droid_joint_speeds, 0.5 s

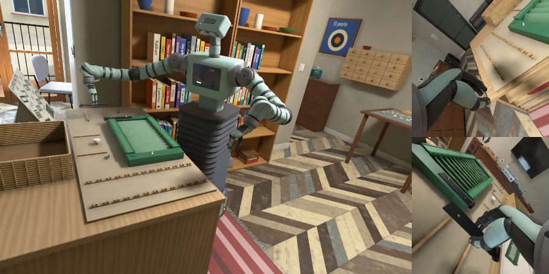R joints 28 61 5 60 126 -111 -41, 467 -523 105, 0 1 -100, 50 87 1, 21, tips 13 22 104, 20 55 105, 6 55 105. L joints 27 62 -3 97 93 -87 21, 521 399 163, -1 0 -100, -94 34 1, 12, tips 12 -27 104, 20 -51 105, 6 -52 105. Torso joints 255. Base. Camera 1381 690 600, -82 -41 -40, -49 86 13

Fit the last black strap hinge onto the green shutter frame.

[0.00, 0.00, 0.00, -0.01, 0.00, 0.00, -0.01, 0.92, 0.000, 0.000, 0.000, 0.000, 0.000, 0.000, 0.000, 0.000, 0.000, 0.00, 0.00, 0.00, 0.01, 0.00, 0.00, 0.01, 0.86, 0.000, 0.000, 0.000, 0.000, 0.000, 0.000, 0.000, 0.000, 0.000, 0.000, 0.063, 0.112, 0.007]
